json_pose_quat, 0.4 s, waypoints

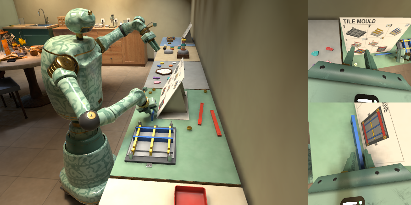R 507 -70 28, 32 58 -75, 92 0 39, 26. L 506 253 334, 62 -19 -76, -30 -95 -1, 30. Base. Camera 641 -1182 652, -10 89 -45, 99 10 -2
{"right": {"position": [0.507, -0.070, 0.028], "rotation": [0.077, -0.618, -0.701, -0.348], "gripper": 0.026}, "left": {"position": [0.506, 0.253, 0.334], "rotation": [0.050, 0.928, -0.144, 0.340], "gripper": 0.030}, "base": [0.000, 0.000, 0.000]}

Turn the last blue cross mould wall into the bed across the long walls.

{"right": {"position": [0.507, -0.069, 0.027], "gripper": 0.000}}
